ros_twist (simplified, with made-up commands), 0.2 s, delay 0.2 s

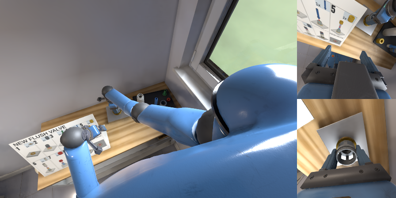R 617 -38 71, 0 0 -100, 94 -34 0, 57. L 403 115 259, 33 -10 -94, 9 -99 14, 94. Base. Camera 92 -35 899, 48 -27 -83, -50 -87 0

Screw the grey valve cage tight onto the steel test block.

right_twist: {linear: {x: 0.001, y: 0.000, z: -0.002}, angular: {x: 0.00, y: 0.00, z: -1.08}}
right_gripper: {position: 0.069}
left_twist: {linear: {x: 0.000, y: 0.000, z: 0.000}, angular: {x: 0.00, y: 0.00, z: 0.00}}
left_gripper: {position: 0.094}
cmd_vel: {linear: {x: 0.000, y: 0.000}, angular: {z: 0.00}}
